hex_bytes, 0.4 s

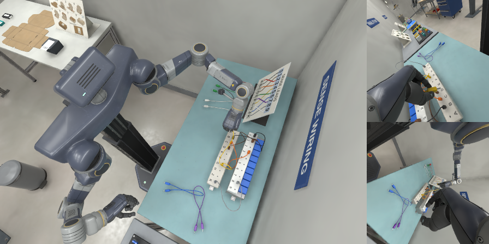R -307 874 40, 55 82 -16, 27 0 96, 14, tips 15 26 124, 15 68 125, 6 43 74, -10 40 66, -22 39 59. L 118 992 440, 0 100 3, 50 -2 87, 2, tips 15 -34 125, 16 -56 127, 7 -45 63, -10 -43 56, -22 -42 51. Base. Camera 1222, -11 89 44, 99 12 0

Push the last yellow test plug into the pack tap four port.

800800800800800800DA58008008008008008008008008008008008008008008005259B467D7EE4D07B9FFF800800800800800800800800800800800800800800800800800800
